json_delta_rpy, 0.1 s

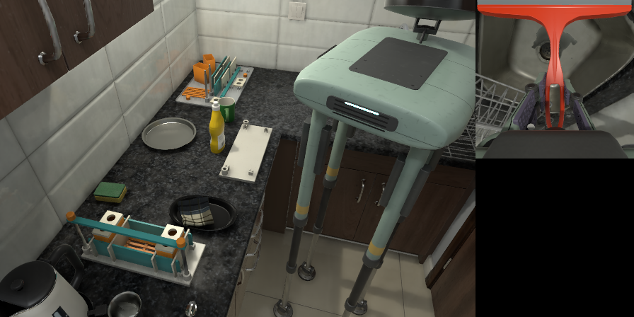R 624 165 84, 22 -14 -97, 56 83 1, 28. Base. Camera -911 -192 907, 59 47 -65, 63 -78 0

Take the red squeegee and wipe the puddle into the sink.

{"arm": {"position": {"x": -1.0, "y": 4.4, "z": 11.9}, "rotation": {"roll": 0.1, "pitch": -0.3, "yaw": -0.4}, "grip": 0.00}}
